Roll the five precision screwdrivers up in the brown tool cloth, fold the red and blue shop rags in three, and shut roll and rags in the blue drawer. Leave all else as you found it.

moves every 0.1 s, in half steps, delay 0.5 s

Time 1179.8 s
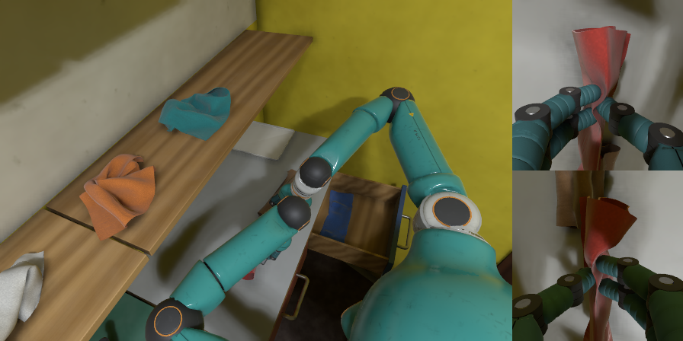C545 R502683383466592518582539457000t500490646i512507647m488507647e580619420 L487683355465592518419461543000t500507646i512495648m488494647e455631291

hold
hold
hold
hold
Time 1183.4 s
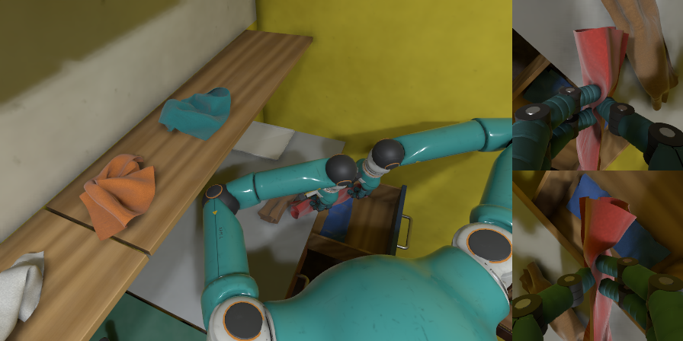C545 R559683407486592536534538414000t500490646i512507647m488507647e641619384 L529683395486592536467461586000t500507646i512495648m488494647e465647368

R526508528502482502500 L535508508502482500500e541472509
R531508533504476503500 L543510509502476500500e551468508
R533508536504474503500 L547510510502474500500e560468507
R531510535502474502500 L545510509502474500500e560468503
R525512536502474502500 L539510510502476500500e555470501
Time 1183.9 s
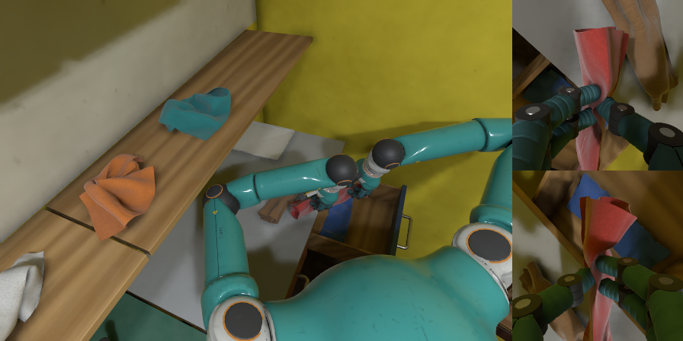C545 R559683407485592536536538415000t500490646i512507647m488507647e642619383 L529683395485592536465461585000t500507646i512495648m488494647e466647368

R517510535504474503500 L535510512502476500500e553470498
R511512532502474500500 L531512511502474500500e551474496
R507510532502476500500 L531510511502474500500e552474494
R507512532502474502500 L529512511502476502500e554476492
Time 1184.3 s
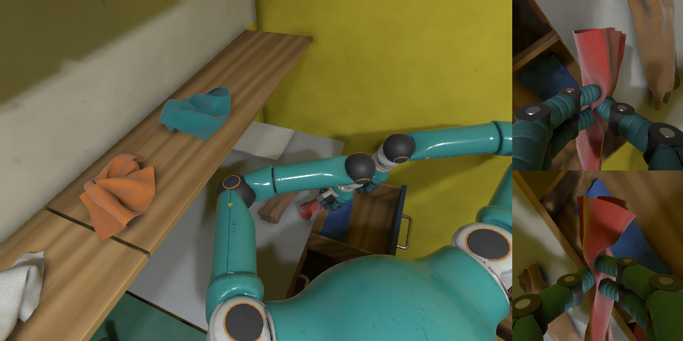C545 R565685414479591534548540422000t500490646i512507647m488507647e650619377 L538685397479591534452460578000t500507646i512495648m488494647e477640370

R507514530504474503500 L527514510502476502500e552480490
R502512527503474505500 L523514508504474503500e551482488
R495514519503474505500 L520516503504474503500e549488487
R492520515503476505500 L516518501503476505500e547492485
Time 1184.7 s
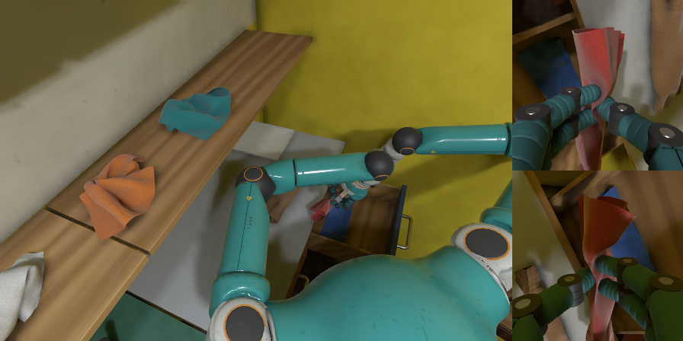C545 R569688421471591531562542433000t500490646i512507647m488507647e653620373 L546688399471591531438458567000t500507646i512495648m488494647e489634369

R490520515505476507500 L514518502503478505500e545504487
R490528513505482507500 L508528501505482507500e536516488
R491540507505488507500 L502542498505486507500
R491536505503492507500 L500536500505492507500
